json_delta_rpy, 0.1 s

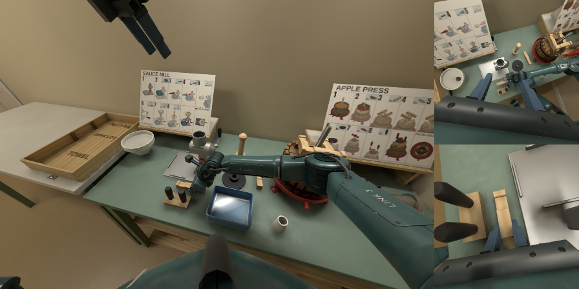R 480 104 22, 13 48 -87, 97 -25 0, 23. L 502 136 522, 35 -35 -87, -71 -70 0, 60. Base. Head 0 40. Camera 115 0 563, 77 0 -64, 0 -100 0

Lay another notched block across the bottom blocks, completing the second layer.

{"right": {"position": {"x": 0.4, "y": -0.1, "z": 12.3}, "grip": 0.00}}
